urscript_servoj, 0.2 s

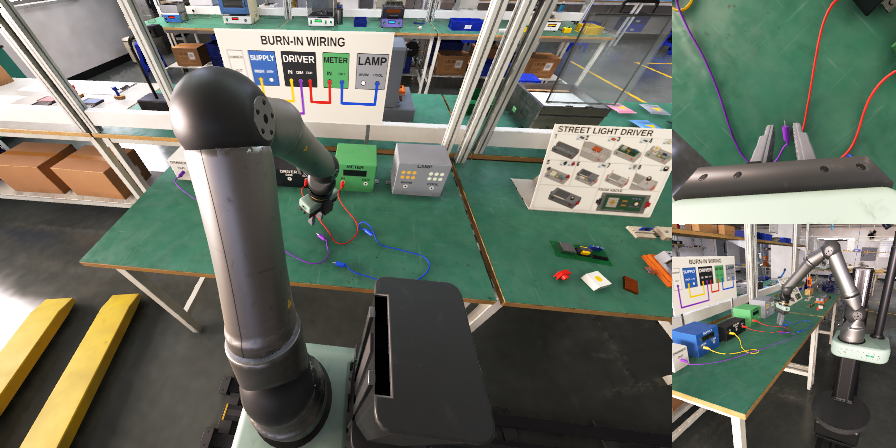R joints 71 22 -25 117 32 39 -79, 62 -467 84, 17 -13 -98, -62 -78 0, 26. Torso joints 410. Base. Head -84 48. Camera -59 72 661, 7 -67 -74, -99 -10 0
servoj([1.2313, 0.3883, -0.4412, 2.0498, 0.5546, 0.6868, -1.3827])
rq_move(196)
set_torso([0.410])
set_base([0.000, 0.000, 0.0000])
set_head([-1.4659, 0.8333])

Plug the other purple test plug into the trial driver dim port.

servoj([1.2874, 0.3986, -0.4244, 2.0889, 0.5703, 0.6616, -1.4926])
set_base([0.000, 0.000, -0.0001])
set_head([-1.4632, 0.8333])
